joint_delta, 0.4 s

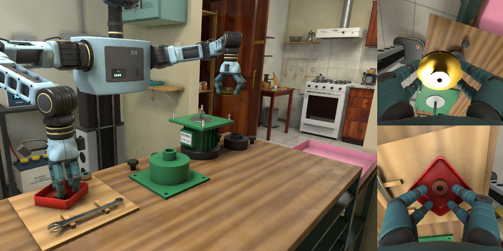R joints 96 78 -113 96 -91 72 32, 442 -433 922, 0 0 -100, -97 24 0, 44, tips 18 -31 130, 19 29 131, -19 23 131, -19 -22 131. L joints 110 67 -99 108 -80 97 51, 445 302 1102, 0 0 -100, 98 18 0, 63, tips 19 39 123, 19 -41 126, -19 -40 126, -19 38 125. Torso joints 753. Base. Camera 1072 -701 1253, -63 74 -25, 76 65 3

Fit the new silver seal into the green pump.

R533580535741457583666495t501504501i500498500m500506500r500494500 L501500501500501502500485t500488497i502520497m502520496r500482497 B500500500
